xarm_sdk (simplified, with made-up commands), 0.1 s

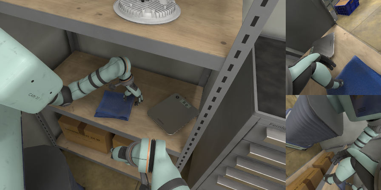R 418 -21 154, 29 19 -94, -74 67 -9, 41, tips 12 13 104, 18 66 105, 3 66 106. L 553 270 59, -19 14 -97, -78 57 24, 40, tips 13 -13 104, 17 -66 106, 3 -65 106. Camera 325 -264 752, 32 59 -74, 91 -42 6
right.set_servo_cartesian([417.7, -20.9, 154.4, -174.7, 19.5, -130.4])
right.set_gripper_position(428)
right.move_thumb(12.5, 12.6, 104.5)
right.move_index(17.9, 65.9, 105.0)
right.move_middle(3.2, 65.7, 105.5)
left.set_servo_cartesian([553.5, 269.7, 59.1, 166.3, -0.1, -126.1])
left.set_gripper_position(422)
left.move_thumb(12.7, -13.0, 104.5)
left.move_index(17.5, -65.6, 105.6)
left.move_middle(3.1, -65.5, 105.5)

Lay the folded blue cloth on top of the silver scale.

right.set_servo_cartesian([417.8, -20.8, 154.3, -174.7, 19.5, -130.3])
right.set_gripper_position(427)
right.move_thumb(12.6, 12.7, 104.5)
right.move_index(17.9, 66.0, 105.0)
right.move_middle(3.8, 65.8, 105.7)
left.set_servo_cartesian([554.1, 268.9, 40.7, 166.3, 0.1, -126.1])
left.set_gripper_position(425)
left.move_thumb(12.7, -12.2, 104.4)
left.move_index(17.5, -65.5, 105.6)
left.move_middle(3.1, -65.3, 105.5)
